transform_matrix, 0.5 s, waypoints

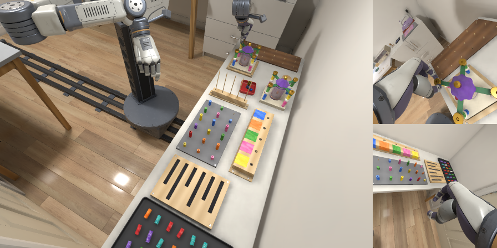R 485 -193 1010, 0 0 -100, 97 -26 0, 17, tips 15 24 125, 15 69 126, 6 43 74, -10 40 66, -22 39 60. L 428 385 924, 0 0 -100, 28 -96 0, 7, tips 15 -31 124, 15 -62 125, 7 -45 62, -10 -42 56, -22 -42 51. Base. Camera 1014 -471 1517, -44 38 -81, 61 79 4
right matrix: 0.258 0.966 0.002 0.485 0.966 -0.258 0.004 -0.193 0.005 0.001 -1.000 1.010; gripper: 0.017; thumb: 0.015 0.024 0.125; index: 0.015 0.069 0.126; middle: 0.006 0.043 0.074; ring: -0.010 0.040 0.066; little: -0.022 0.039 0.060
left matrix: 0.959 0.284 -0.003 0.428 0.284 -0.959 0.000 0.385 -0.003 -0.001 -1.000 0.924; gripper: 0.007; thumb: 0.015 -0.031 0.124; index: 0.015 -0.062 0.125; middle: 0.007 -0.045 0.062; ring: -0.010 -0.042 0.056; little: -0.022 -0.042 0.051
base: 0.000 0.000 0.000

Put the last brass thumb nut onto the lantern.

right matrix: 0.257 0.966 0.002 0.485 0.966 -0.257 0.004 -0.193 0.005 0.001 -1.000 1.010; gripper: 0.018; ring: -0.010 0.041 0.066; little: -0.021 0.039 0.059
left matrix: 0.959 0.284 -0.003 0.428 0.284 -0.959 0.000 0.385 -0.003 -0.001 -1.000 0.918; gripper: 0.000; thumb: 0.017 -0.047 0.119; index: 0.017 -0.047 0.120; little: -0.022 -0.042 0.052
